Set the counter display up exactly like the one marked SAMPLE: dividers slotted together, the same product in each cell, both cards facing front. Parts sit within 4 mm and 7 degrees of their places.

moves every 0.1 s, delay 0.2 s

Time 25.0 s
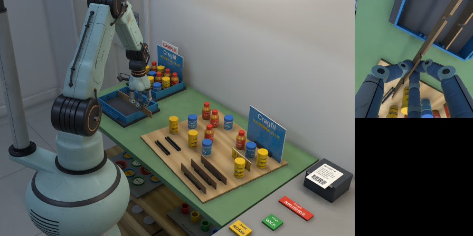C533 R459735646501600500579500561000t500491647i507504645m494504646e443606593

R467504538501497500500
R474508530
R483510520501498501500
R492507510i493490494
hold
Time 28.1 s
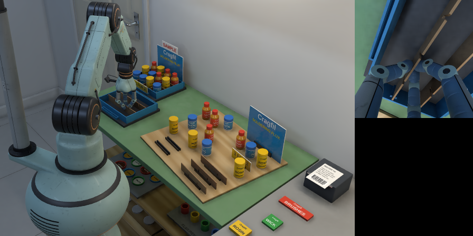C533 R444750665494600496577507564001t500490647i507504645m494504646e438624608

Rt500498500i502501500m498501500
Rt500496500i504502500m496502500
Rt500493500i508504500m492504500
Ri509504501m490504500
Rt500497500i505502501m494503501
Ri501501501m497501501
hold
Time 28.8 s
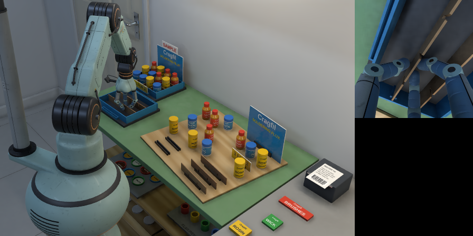C533 R444750665494600496577508564019t500482647i515509646m486509646e438624608

R500499500
Rm501499500
R500499500
R500498500
R500497500
hold
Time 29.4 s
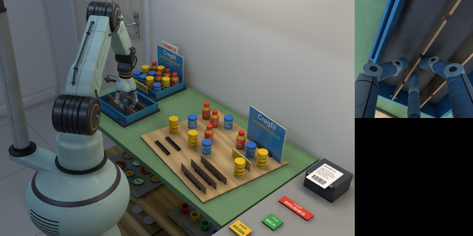C533 R444749665494600496577507564019t500482647i515509647m485509647e438624608

hold
hold
R500494500
R501487499m499501500
R505481491
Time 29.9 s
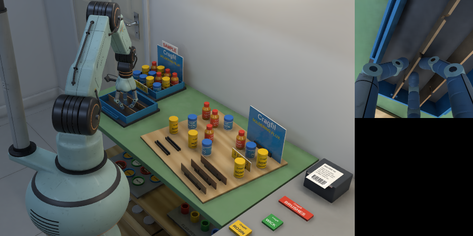C533 R444748665494600496577508564019t500482647i515509647m485508647e438623608

R511478481
R520481469500501500500
R527486460500502500500
R529491455499502500500
R529495454499502500500
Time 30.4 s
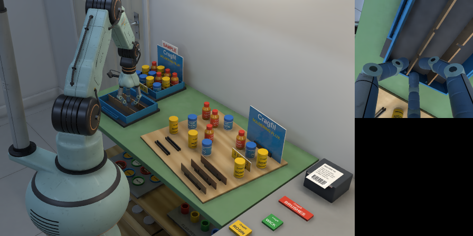C533 R452738652494600497577507563020t500482647i515509647m484509647e442611598

R529498454499502500500
R530499453499502500500
R530500453499502499500
R530500453500502498500
R529500453500502498500
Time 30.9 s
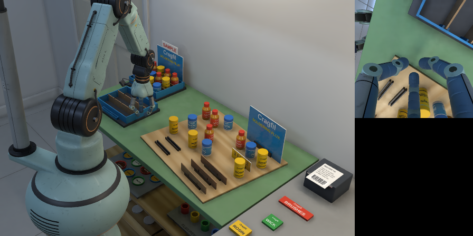C533 R467737626493600497580507560020t500482647i515509647m484509647e450602585

R529500453500502499500
R530500453500502499500
R530500453500502498500
R529500453500502498500
R529500453500502498500
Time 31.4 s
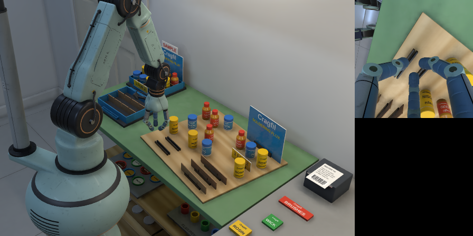C533 R482737600495600499582505557020t500482647i515509647m484509647e459596572

R530501453499502498500
R530501453499502498500
R530501454500502498500
R530501453500502498500
R530502453499502498500
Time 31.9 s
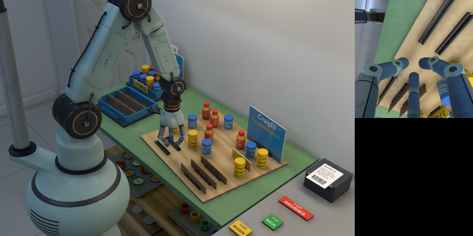C533 R498737574498600500584502554020t500482647i515509647m484509647e467595559

R529504454499502499500
R523508464499502499500
R517511475
R509508488
R503503496500500499500
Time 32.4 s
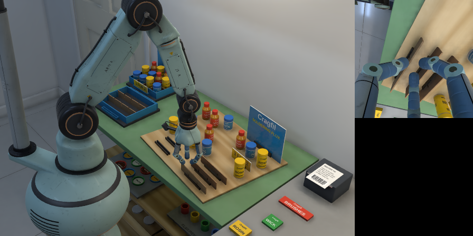C533 R510740553499600500586501551020t500482647i515509647m484509647e477597548

hold
hold
R504505494
R508509488
R509513487
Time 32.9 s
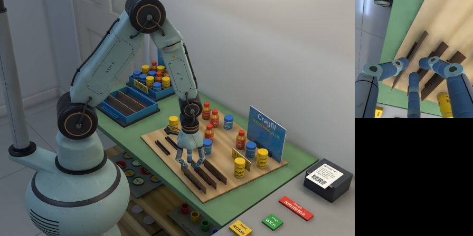C533 R511741551500600500586500551020t500482647i515509647m484509647e479598547

R507515490
R504514494
R501511498
hold
hold
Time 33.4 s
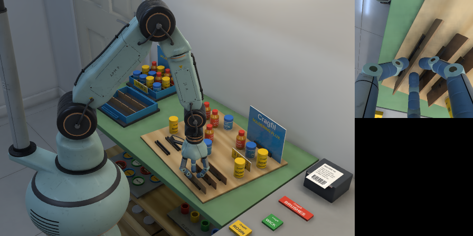C533 R514748546500600500586500551020t500482647i515509647m484509647e486604545

R499500500
Rt500506500i496497500m505497500
hold
Rt500506500i496497500m505497500
Rt500506500i495497500m505497500
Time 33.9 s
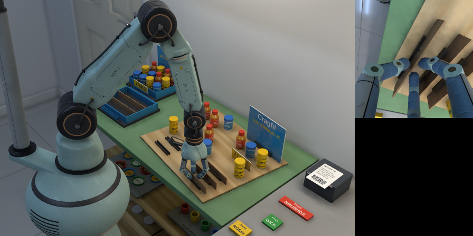C533 R514749546500600500586500551013t500486647i513507647m487508647e486604545

Rt500506500i495498500m505497500
Rt500501499i499500499m506496499
Rt500503498i498498498m503498498
Rt500508496i493495496m507495495
Rt500513494i489492494m510493493
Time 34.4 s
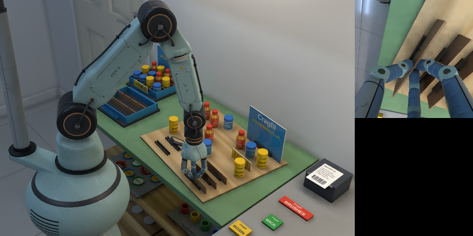C533 R514749546500600500586500551005t500489647i509506647m492505648e486604545

Rt500514493i487491492m513490491
hold
Ri489491493
Rm511490492
R500497500
R500491500
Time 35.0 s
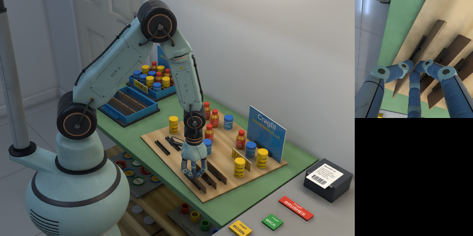C533 R514749546500600500586500551001t500491647i506505646m494505646e486604545

R498483504500499500500i490490493
R495475510500498500500
R488474520500494500500
R480478533500488500500
R475484542500484500500
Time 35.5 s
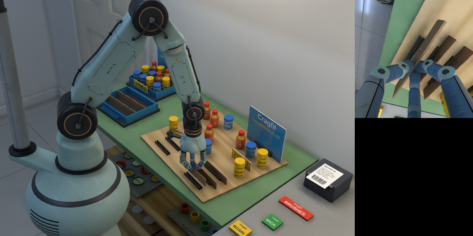C533 R512739551500600500584500555001t500491647i506505646m494505646e477597546

R473490545500484501500i491490493m510489492
R472494546500483501500
R472497546500483501500
R472498546501483501500
R472499546501483500500
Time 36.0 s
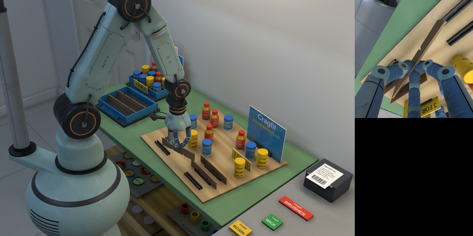C533 R498734575500600499563501578001t500491647i506505646m494505646e464592558

R472500547501483500500
R471501547501483501500
R472501547501483501500
R472500546501483501500
R472500546500483501500
